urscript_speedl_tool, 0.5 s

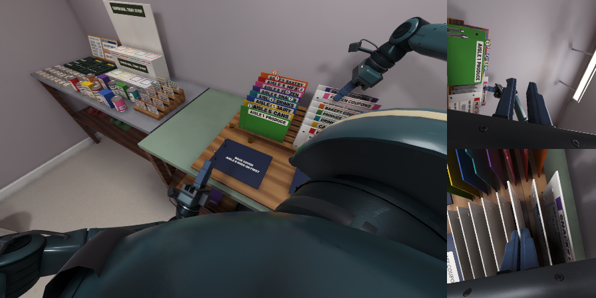R 427 299 520, -29 94 17, 50 0 86, 2. L -44 383 270, 42 -50 75, -24 -86 -44, 17. Base. Head -35 49. Camera 514, 0 75 66, 100 0 0

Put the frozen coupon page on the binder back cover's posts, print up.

speedl(in_tool([0.080, -0.020, -0.205, -0.12, 0.00, -0.05]), a=5) # right
rq_move(255) # right
speedl(in_tool([0.000, 0.000, 0.000, 0.00, 0.00, 0.00]), a=5) # left
rq_move(215) # left
set_base([0.000, 0.000, 0.000])
set_head([0.00, 0.00])
